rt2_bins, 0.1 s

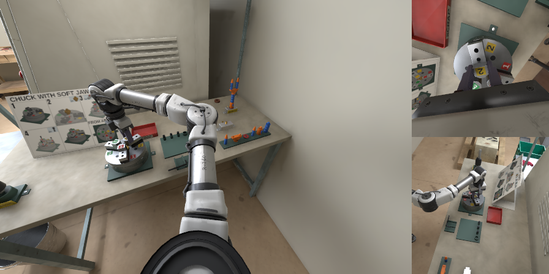R 763 260 124, 1 1 -100, -73 -69 -1, 30. Base. Camera 253 -13 546, 73 -12 -67, -16 -99 0

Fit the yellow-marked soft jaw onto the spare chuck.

0 128 128 126 128 128 128 255 128 128 128
